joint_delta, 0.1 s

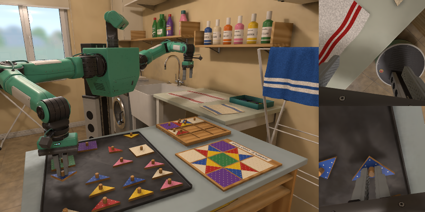R joints 92 91 -103 84 -89 79 36, 439 -716 54, -1 0 -100, -68 -73 1, 11. L joints -10 105 17 127 106 -86 40, 406 410 222, 0 0 -100, 0 -100 0, 110. Torso joints 643. Base. Camera 1021 -1093 439, -48 84 -26, 87 50 -1

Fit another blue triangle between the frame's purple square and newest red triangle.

R510501524540491534532489 L499501500500500501500500 B500500500
